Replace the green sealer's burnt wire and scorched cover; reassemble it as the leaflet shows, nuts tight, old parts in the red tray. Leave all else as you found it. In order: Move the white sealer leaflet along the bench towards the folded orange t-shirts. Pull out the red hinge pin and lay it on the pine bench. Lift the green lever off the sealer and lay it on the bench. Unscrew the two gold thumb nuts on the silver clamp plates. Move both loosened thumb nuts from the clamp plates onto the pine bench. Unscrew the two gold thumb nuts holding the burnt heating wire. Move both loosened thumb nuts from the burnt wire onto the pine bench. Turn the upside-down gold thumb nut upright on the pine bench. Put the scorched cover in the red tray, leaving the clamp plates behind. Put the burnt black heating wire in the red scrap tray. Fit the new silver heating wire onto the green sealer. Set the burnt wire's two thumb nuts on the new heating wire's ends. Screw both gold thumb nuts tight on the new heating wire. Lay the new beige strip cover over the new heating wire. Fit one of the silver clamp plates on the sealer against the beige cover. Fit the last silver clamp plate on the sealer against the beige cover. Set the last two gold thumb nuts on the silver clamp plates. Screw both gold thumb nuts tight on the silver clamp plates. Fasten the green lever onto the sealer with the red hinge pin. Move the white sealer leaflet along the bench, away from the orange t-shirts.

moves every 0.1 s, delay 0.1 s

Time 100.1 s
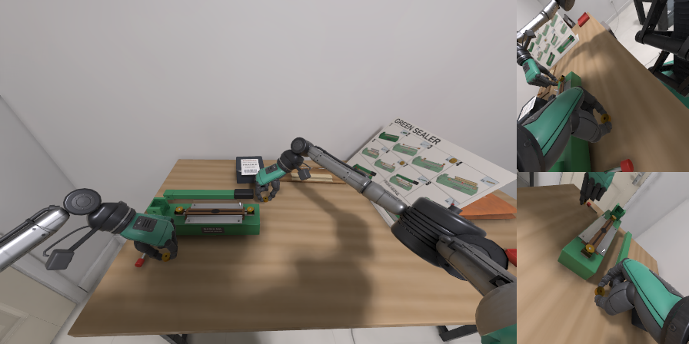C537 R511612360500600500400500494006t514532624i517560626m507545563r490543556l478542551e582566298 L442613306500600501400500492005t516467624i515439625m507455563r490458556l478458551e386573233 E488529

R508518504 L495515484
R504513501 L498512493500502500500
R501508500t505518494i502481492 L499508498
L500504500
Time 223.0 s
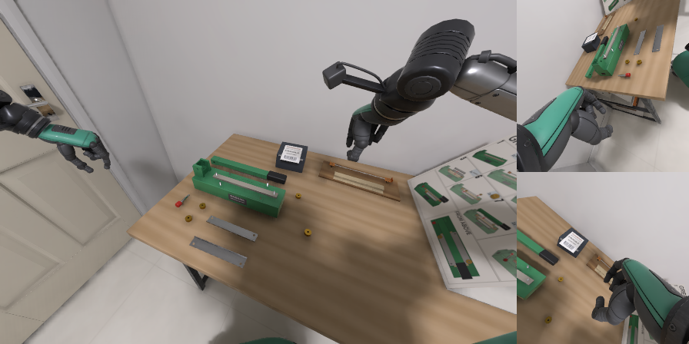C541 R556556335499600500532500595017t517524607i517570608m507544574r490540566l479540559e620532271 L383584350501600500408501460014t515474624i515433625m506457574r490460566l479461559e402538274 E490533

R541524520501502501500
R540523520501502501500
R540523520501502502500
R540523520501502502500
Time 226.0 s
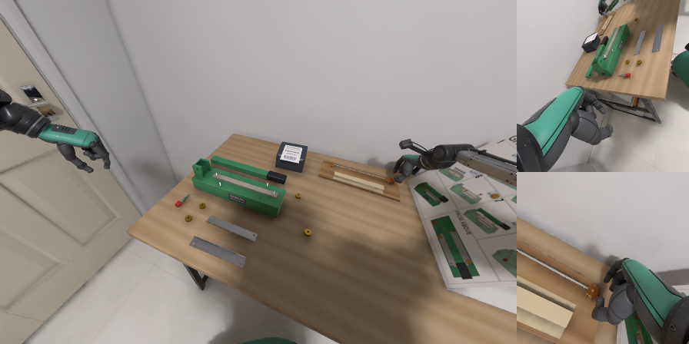C541 R638613377488599506544500590017t517524607i517570608m507544574r490540566l479540559e618543272 L383584350501600500408501460014t515474624i515433625m506457574r490460566l479461559e402538274 E490533

R501515501
R502508504
R502503506
R499500506
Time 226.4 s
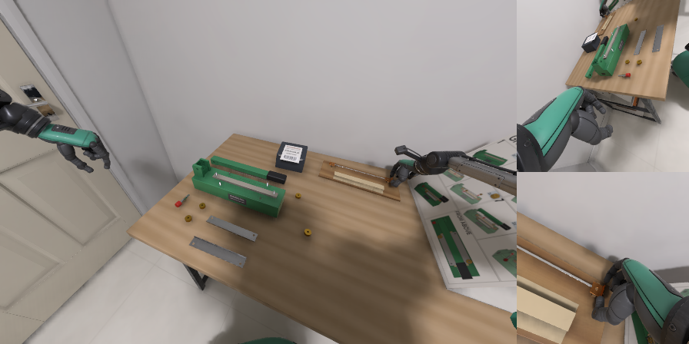C541 R639618378488599506545500590017t517524607i517570608m507544574r490540566l479540559e617546274 L383584350501600500408501460014t515474624i515433625m506457574r490460566l479461559e402538274 E490533

R496500504
R495500503
R495502501
R497502500
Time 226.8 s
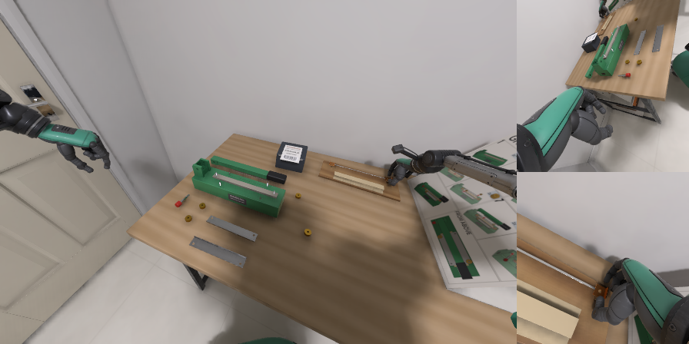C541 R637619380488599506545500590017t517524607i517570608m507544574r490540566l479540559e615547276 L383584350501600500408501460014t515474624i515433625m506457574r490460566l479461559e402538274 E490533

hold
R500501500
hold
hold
Rt500505500i501494499
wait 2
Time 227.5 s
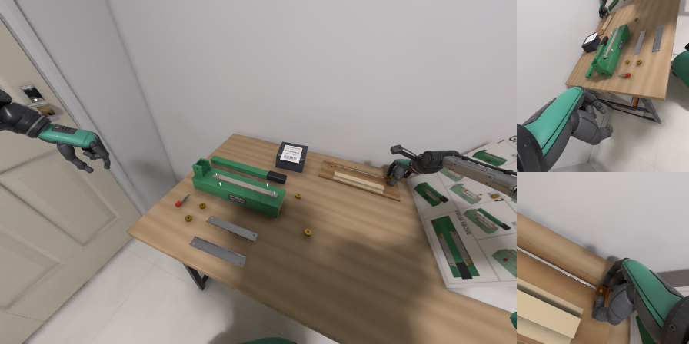C541 R637619380488599506545500590016t517525606i517569608m507544574r490540566l479540559e615547276 L383584350501600500408501460014t515474624i515433625m506457574r490460566l479461559e402538274 E490533

Ri501495500
Ri500495500
Rt500498500i500499500
Rt500501499i500498498m500500499r500500499
Rm500500497r500500497l500500498
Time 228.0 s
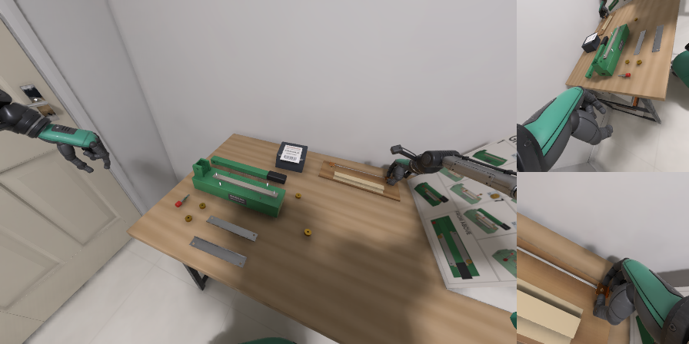C541 R637619380488599506545500590010t517528606i518562608m507544574r490540566l479540559e615547276 L383584350501600500408501460014t515474624i515433625m506457574r490460566l479461559e402538274 E490533

R500498500t501504499i501496498
R500493500i501496499m500500497r500500497l500500497
R500489500m500500497r500500497
R500487500i500495498m500500497l501501498
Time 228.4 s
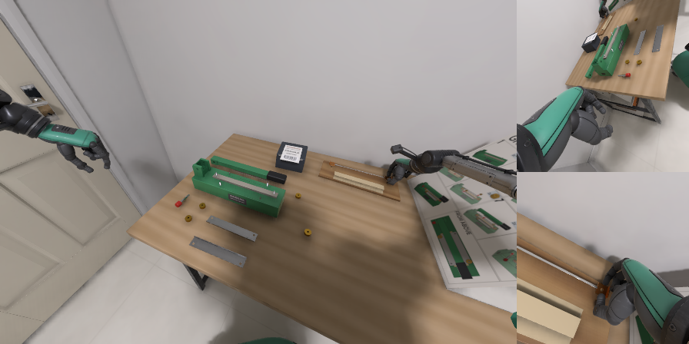C541 R637618380488599506545500590009t517529606i518563608m507544571r490540563l478540557e615546276 L383584350501600500408501460014t515474624i515433625m506457574r490460566l479461559e402538274 E490533

R500485500
R500483500t500503498m500500497r500501498l501501498
R500486499i501494498m500500497r500501498l500500498
R500492500t500504497i501493497m500500497r500501497l500500498
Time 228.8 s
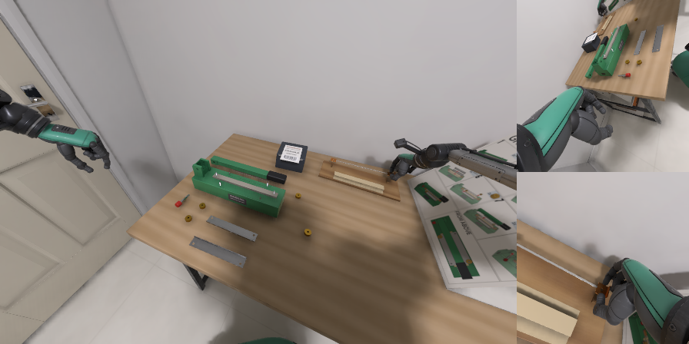C541 R637612380488599506545500589009t518529607i518563608m507544568r490540560l479541555e617544274 L383584350501600500408501460014t515474624i515433625m506457574r490460566l479461559e402538274 E490533

R500497500
Rm500501498r499501498l500501498
hold
hold
Rm500500499r500501499
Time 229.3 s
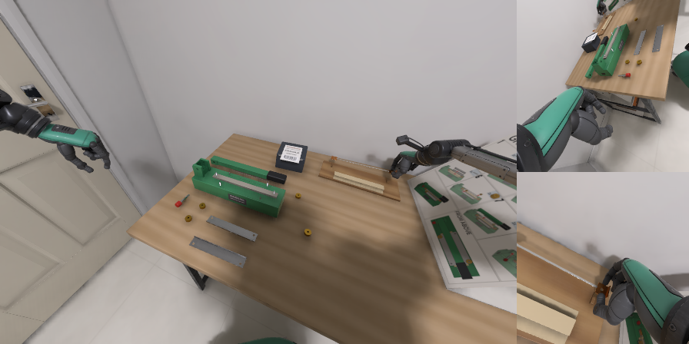C541 R637610380488599506545500590009t518529606i518563608m507545563r490542557l478542551e617544274 L383584350501600500408501460014t515474624i515433625m506457574r490460566l479461559e402538274 E490533

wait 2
R491497490500499500500 L508500501
R481494480500497500500 L516501502500501500500
R472490470501496501500 L520501502
R467488465501496501500 L521500502
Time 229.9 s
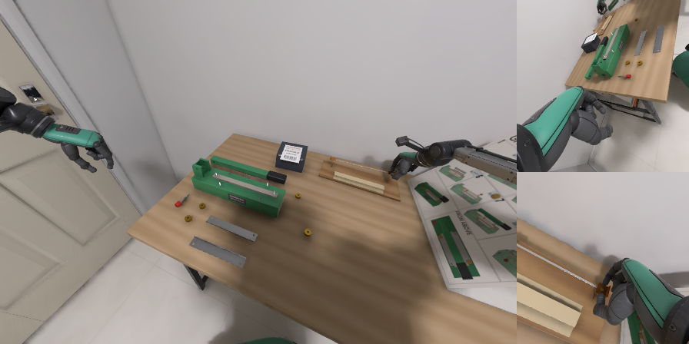C541 R633609376488599506543500590009t518529606i518563608m507545563r490543556l478542551e620542269 L386584351501600500408501460014t515474624i515433625m506457574r490460566l479461559e399543271 E490533

R464488463500496501500 L521501503500501500500
R462489463500496501500 L521501503
R460490465500495502500 L522501504
R459490468500495502500 L521502503500501499500
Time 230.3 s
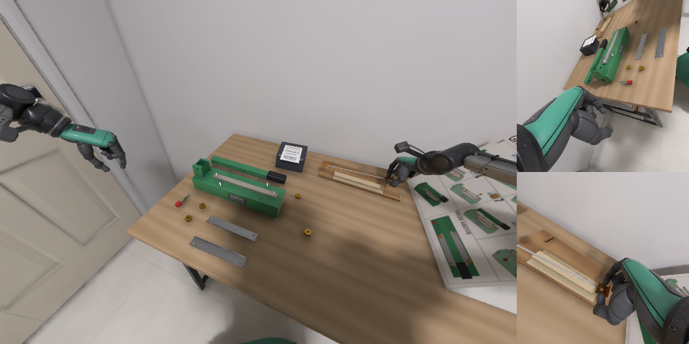C541 R619604362488599507538498592009t518529606i518563608m507545563r490543556l478542551e626537254 L394584352500600500408500461014t515474624i515433625m506457574r490460566l479461559e398548269 E490533

R457490471500495501500 L521501503
R454490474500495501500 L521501503500501500500
R452491477500495501500e502500490 L521501503500501500500
R451492481500496501500 L520501503
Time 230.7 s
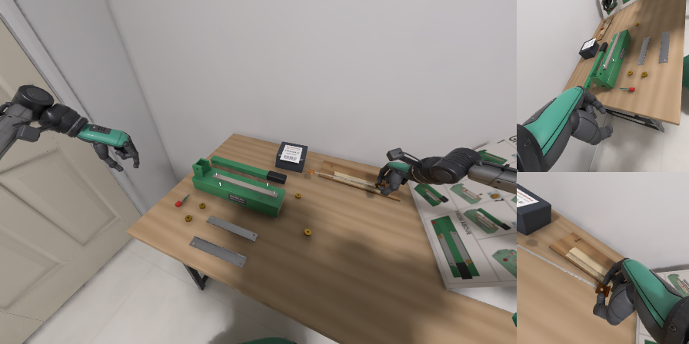C541 R601600350486599507532498595009t518529606i518563608m507545563r490543556l478542551e628533245 L403585354501600500407501462014t515474624i515433625m506457574r490460566l479461559e398552269 E490533

R450492484500496501500 L519501503
R449494485499495501500 L517501503500501500500
R449494487500495501500 L510501502
R449494489500495501500 L504499501
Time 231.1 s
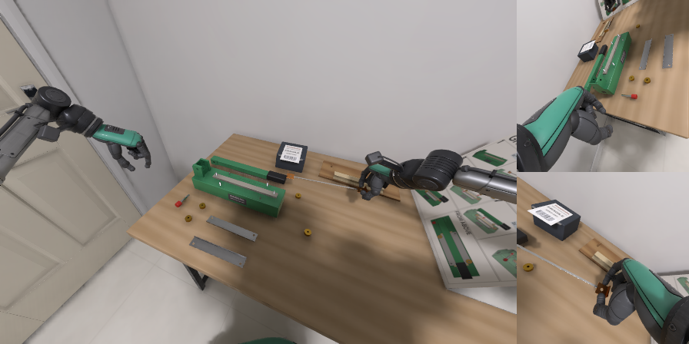C541 R581597342485599507526497597009t518530606i518563608m507545563r490543556l478542551e628534245 L411585355501600500407500463014t515474624i515433625m506457574r490460566l479461559e400554269 E490533

R448495491500496501500
R447496493500496501500t499504498
R447497496501495501500 L500500500
R448498499501495501500
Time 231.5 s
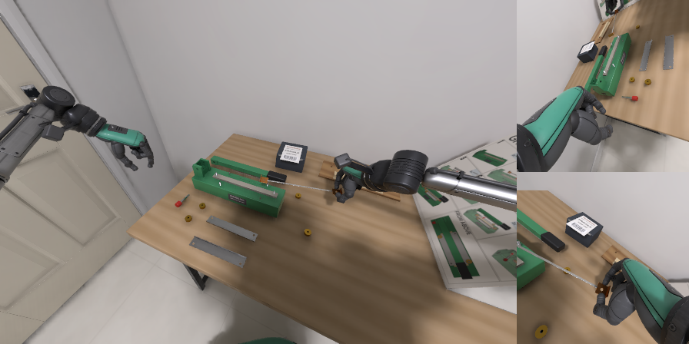C541 R559595338483598506520497598009t517530606i518563608m507545563r490543556l478542551e626536255 L412585355501600500407500464014t515474624i515433625m506457574r490460566l479461559e400554270 E490533

R448499501500496501500e483510541
R448499503500496501500
R447499504501495500500
R447500503501496500500
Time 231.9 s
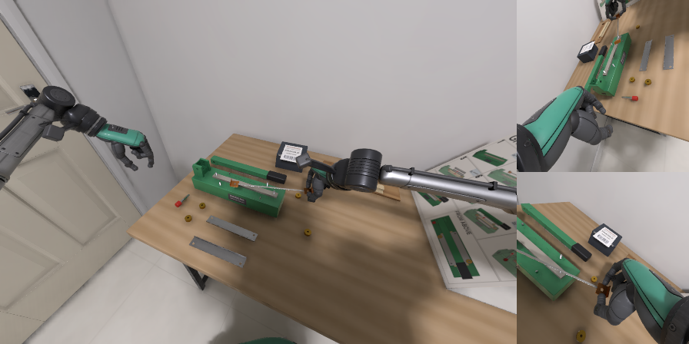C541 R537595338482598506514497599009t517530607i518563608m507545563r490543556l478542551e619541272 L412585355500600500407500464014t515474624i515433625m506457574r490460566l479461559e400554270 E490533

R448499503501496501500
R450499503501496501500e465506535
R458500502501496501500e470504527
R469499502
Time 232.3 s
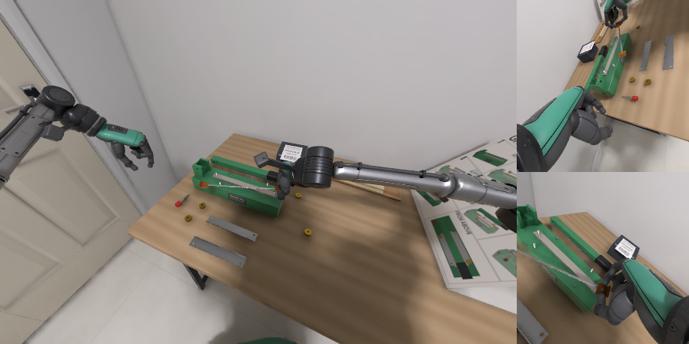C541 R515595340481598506508496600009t517530607i518563608m507545563r490543556l478542551e605545288 L412585355500600500407500464014t515474624i515433625m506457574r490460566l479461559e400554270 E490533

R483500501
R494499500500499500500
hold
hold
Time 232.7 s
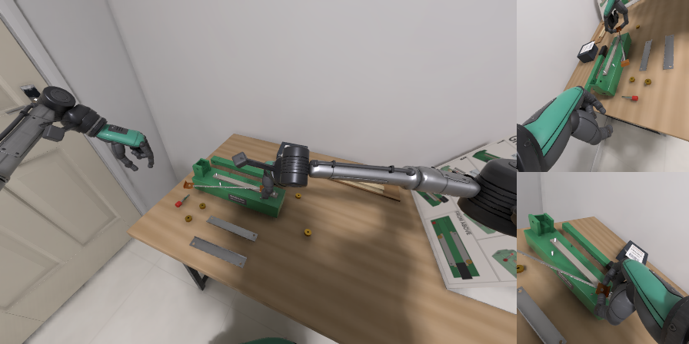C541 R507595340481598506505495600009t517530607i518563608m507545563r490543556l478542551e599547293 L412585355501600500407500464014t515474624i515433625m506457574r490460566l479461559e400554270 E490533

R500500500
hold
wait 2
B501503496
B505511484
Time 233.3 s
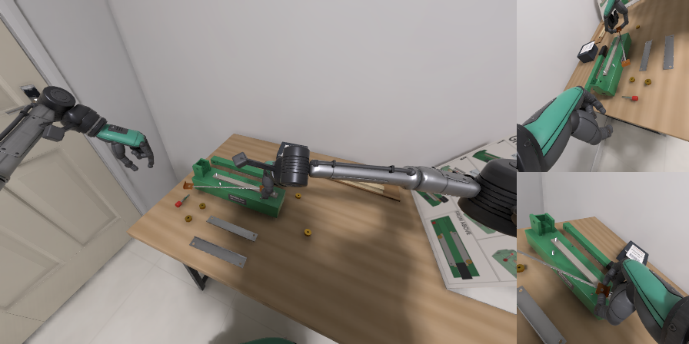C541 R507595340481598506505495600009t517530607i518563608m507545563r490543556l478542551e599547293 L412585355501600500407500464014t515474624i515433625m506457574r490460566l479461559e400554270 E490533

B510522467
B514532451
B518539439
B520543433
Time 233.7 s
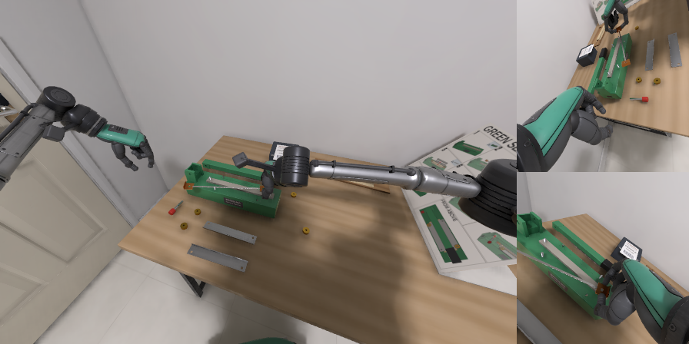C541 R507595341481598506505495600009t517530607i518563608m507545563r490543556l478542551e599547295 L412585355500600500407500464014t515474624i515433625m506457574r490460566l479461559e401554267 E490533

B520543432
L501500500 B519539437
B516533447
B511524463
